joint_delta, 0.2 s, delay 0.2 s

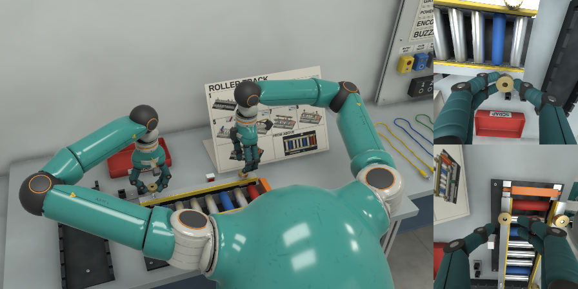R joints 118 44 -62 110 104 -100 -93, 396 -13 153, 0 0 -100, -99 -13 0, 38, tips 0 -28 145, 12 27 147, -12 27 147. L joints 104 91 -60 127 -71 94 156, 392 264 135, 1 0 -100, -6 100 0, 21, tips 0 20 145, 12 -18 146, -12 -18 146. Torso joints 406. Base. Camera -526 367 1003, 75 -24 -62, -30 -95 0

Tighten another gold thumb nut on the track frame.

R502503493501500507079501t500500500i500500500m500500500 L502500501499501501500485t500490496i500508498m500508498 B500500500
